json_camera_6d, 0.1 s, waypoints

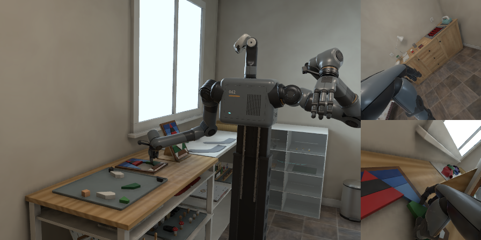R -186 277 2000, -3 99 15, -1 -15 99, 18, tips 17 23 108, 26 69 109, 6 45 66, -13 41 59. L 492 -25 1086, -3 99 15, 47 -12 87, 96, tips 17 13 122, 29 -106 123, 6 -107 125, -18 -107 121. Base. Camera 603, 3 -99 -15
{"right": {"position": [-0.186, 0.277, 2.000], "rotation": [-0.999, -0.031, -0.011, -0.006, -0.148, 0.989], "gripper": 0.018, "thumb": [0.017, 0.023, 0.108], "index": [0.026, 0.069, 0.109], "middle": [0.006, 0.045, 0.066], "ring": [-0.013, 0.041, 0.059]}, "left": {"position": [0.492, -0.025, 1.086], "rotation": [-0.883, -0.096, 0.460, 0.469, -0.122, 0.875], "gripper": 0.096, "thumb": [0.017, 0.013, 0.122], "index": [0.029, -0.106, 0.123], "middle": [0.006, -0.107, 0.125], "ring": [-0.018, -0.107, 0.121]}, "base": [0.000, 0.000, 0.000]}

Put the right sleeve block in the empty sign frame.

{"right": {"position": [-0.187, 0.278, 1.999], "rotation": [-0.999, -0.031, -0.011, -0.006, -0.148, 0.989], "gripper": 0.003, "thumb": [0.018, 0.025, 0.107], "index": [0.026, 0.066, 0.108], "middle": [0.006, 0.045, 0.065], "ring": [-0.013, 0.041, 0.059]}, "left": {"position": [0.492, -0.025, 1.086], "rotation": [-0.883, -0.096, 0.460, 0.469, -0.122, 0.875], "gripper": 0.096, "thumb": [0.017, 0.013, 0.122], "index": [0.029, -0.106, 0.123], "middle": [0.006, -0.107, 0.125], "ring": [-0.018, -0.107, 0.121]}, "base": [0.000, 0.000, 0.000]}
